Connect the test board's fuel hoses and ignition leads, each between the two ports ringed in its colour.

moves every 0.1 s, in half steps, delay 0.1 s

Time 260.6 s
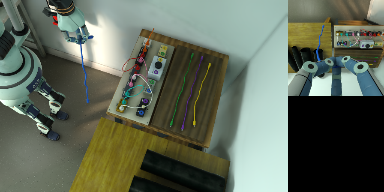C565 R455703401513599496574493566000t500495647i505503647m494505648e370671429

B503502500
B503502500
B502502500
B502502500
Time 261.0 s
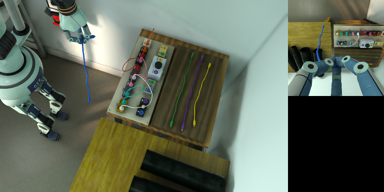C565 R457703401513599496574493566000t500495647i505503647m494505648e371671430

hold
B501501500
B501501500
hold
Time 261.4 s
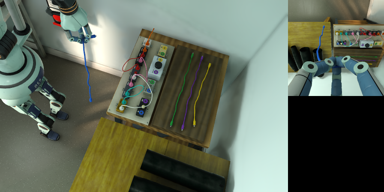C565 R457703402513599496574493566000t500495647i505503647m494505648e372671430

B501501500
hold
hold
hold
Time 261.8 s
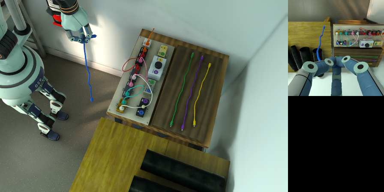C565 R458703402513599496574493566000t500495647i505503647m494505648e372671430

B501500500
hold
B501501501
B502502501
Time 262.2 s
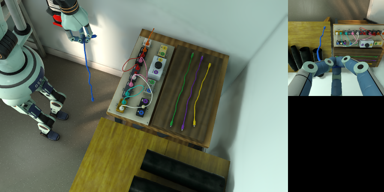C565 R458703402513599496574493566000t500495647i505503647m494505648e373671430

hold
B502502499
B503502499
B503502500
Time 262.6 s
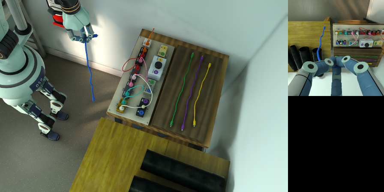C565 R459703402513599496574493566000t500495647i505503647m494505648e373671431

B503502501
B503502500
B503503500
B504503500
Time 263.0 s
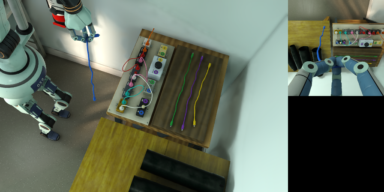C565 R461703403513599496574493566000t500495647i505503647m494505648e375671431

B504503500
B504503500
B504503500
B504503500
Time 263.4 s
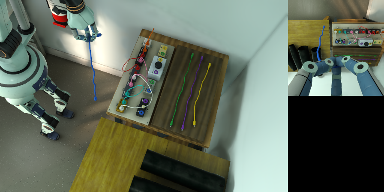C565 R463703404513599496574493567000t500495647i505503647m494505648e377671432

B504503500
B504503500
B504503500
B504504500
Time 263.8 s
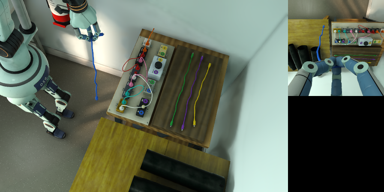C565 R465703404513599496574493567000t500495647i505503647m494505648e379671433

B504504500
B505503500
B505503500
B504503500
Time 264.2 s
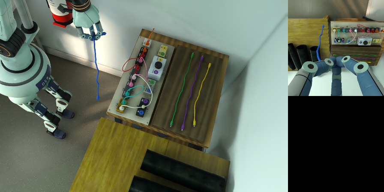C565 R467703405513599496574493567000t500495647i505503647m494505648e381671433

B504503500
B504503500
B504503500
B503503500
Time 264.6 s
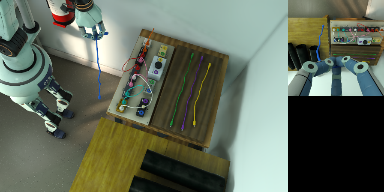C565 R469703406513599496574493567000t500495647i505503647m494505648e384671434

B503503500
B503502500
B503502500
B503502500
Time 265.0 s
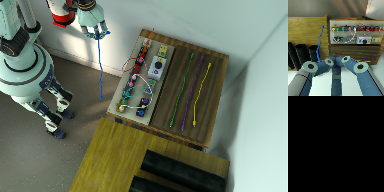C565 R471703407513599496574493567000t500495647i505503647m494505648e385671435

B503502500
B502502500
B502502500
hold
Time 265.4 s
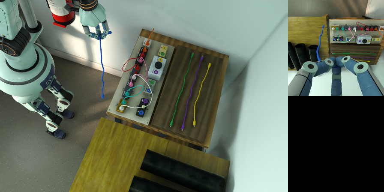C565 R472703407513599496574493567000t500495647i505503647m494505648e387671435

B501501500
hold
B501501500
hold
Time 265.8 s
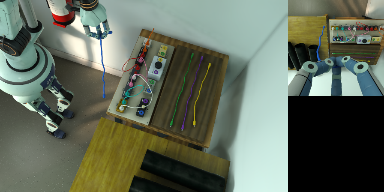C565 R473703407513599496574493567000t500495647i505503647m494505648e387671436

hold
hold
hold
B501500500
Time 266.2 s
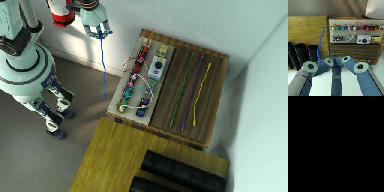C565 R473703407513599496574493567000t500495647i505503647m494505648e388671436

hold
B502501500
B502502500
B502502500
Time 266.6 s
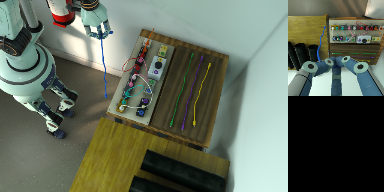C565 R474703407513599496574493567000t500495647i505503647m494505648e388671436

B502502500
B503502500
B503502500
B503502500
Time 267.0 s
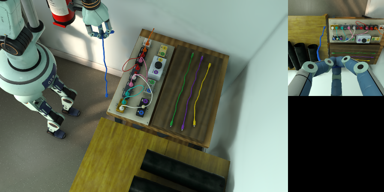C565 R475703408513599496574493567000t500495647i505503647m494505648e389671436

B503503500
B504503500
B504503500
B504503500
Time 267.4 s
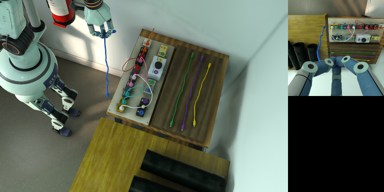C565 R477703409513599496574493567000t500495647i505503647m494505648e391671437

B504503500
B504503500
B504503501
B504503501
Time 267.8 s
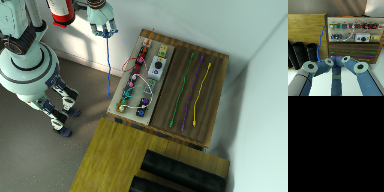C565 R479703409513599496574493567000t500495647i505503647m494505648e393671438

B504503500
B504503499
B504504500
B504504500
